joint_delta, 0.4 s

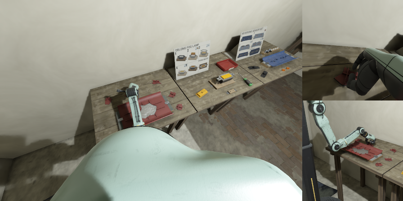R joints 2 13 98 -5 -67 33, 706 -7 24, 21 24 -95, 87 -49 7, 6, tips 22 38 129, 24 75 130, 8 53 89, -14 48 80. Torso joints 674. Camera 97 -21 781, 52 -16 -84, -30 -96 0

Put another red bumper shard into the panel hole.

R499498497498508501499t500500500i500499500m500500500r500500500
